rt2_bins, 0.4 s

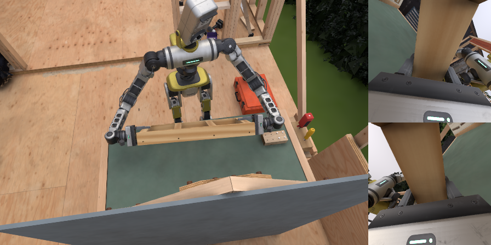R 398 -334 169, 16 99 1, 76 -12 -64, 64. L 483 174 169, -16 -99 -1, -76 12 64, 64. Base. Camera 1069 -250 1317, -51 9 -85, 24 97 -4

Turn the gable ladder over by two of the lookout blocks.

0 127 126 128 119 72 128 144 128 125 128 118 72 130 145 128 128 128
